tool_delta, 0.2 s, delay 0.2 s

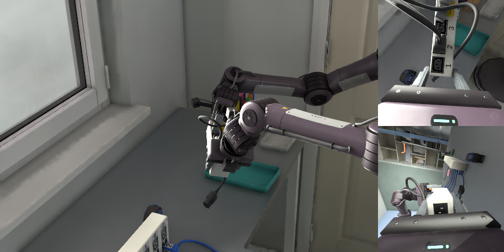R 43 709 1318, -24 16 -96, -22 95 21, 45. L 57 734 1194, -21 78 58, 98 20 7, 58. Camera 1690, -2 45 89, 100 4 0

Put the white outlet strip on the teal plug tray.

R500499500501500500490 L508500515500500500500
